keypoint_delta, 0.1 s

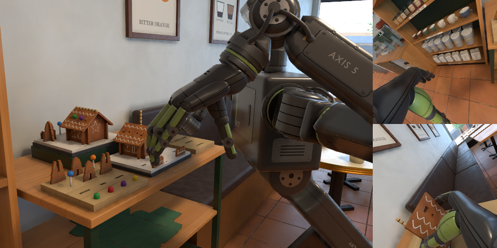R -76 331 1504, -81 22 55, 56 0 83, 93, tips 14 -7 124, 24 102 125, 6 100 125, -10 40 60, -21 40 55. L 15 151 468, 0 100 0, 99 0 13, 96, tips 15 12 123, 21 -106 124, 4 -106 125, -13 -107 122, -28 -104 102. Base. Camera 1236, 1 22 97, 100 -2 0

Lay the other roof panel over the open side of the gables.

R498457504509498519497502491t501516503i500492502m500493501r500500499l500500499 L500500500500500500500500500 B500500500
